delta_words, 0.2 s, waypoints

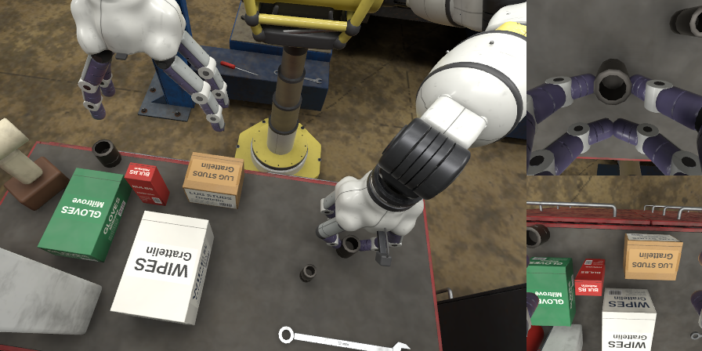R -180 474 408, 0 100 0, 100 0 -9, 202, tips 29 -117 235, 29 116 235, -29 116 235, -29 -116 235. L 229 687 227, -1 100 2, -100 -1 9, 34, tips 29 28 234, 29 -32 234, -29 -11 227, -29 9 227. Camera 748, 4 88 47, 100 -4 0

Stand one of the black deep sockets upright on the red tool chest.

R right 0 tipaway 0 L right 1 down 8 near 13 tipnear 2 tipright 1 close 15t500478491i500534487m500512495r500488495
